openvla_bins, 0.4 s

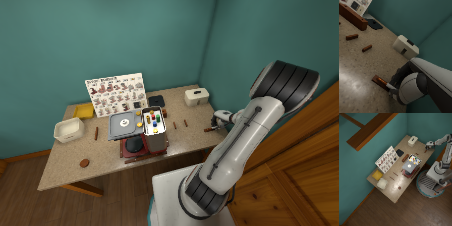R 347 101 945, -1 64 77, -28 -74 62, 7, tips 22 50 176, 34 78 178, 9 78 177, -14 58 82, -30 58 74. Base. Camera 827, 0 -64 -77

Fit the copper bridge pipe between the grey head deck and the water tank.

113 103 109 128 128 128 0 128 128 128 128 128 128 128 128 128 128 129 127 128 128 128 128 128 128
